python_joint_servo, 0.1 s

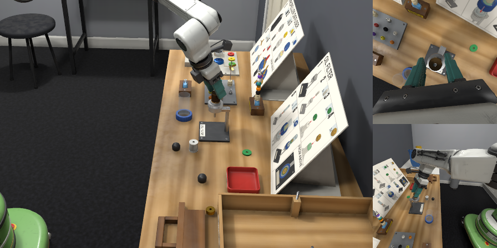R joints -40 81 101 96 -53 -78 93, 877 -31 961, 41 19 -89, 41 -91 0, 42. Torso joints 516. Base. Camera 626 -1234 1652, 11 82 -56, 99 -12 1
arm.servo_j([-0.702, 1.413, 1.757, 1.680, -0.918, -1.363, 1.616])
arm.gripper.move(0.042)
torso.move(0.516)
base.move(0.000, 0.000, 0.000)

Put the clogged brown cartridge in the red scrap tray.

arm.servo_j([-0.698, 1.388, 1.775, 1.661, -0.892, -1.344, 1.615])
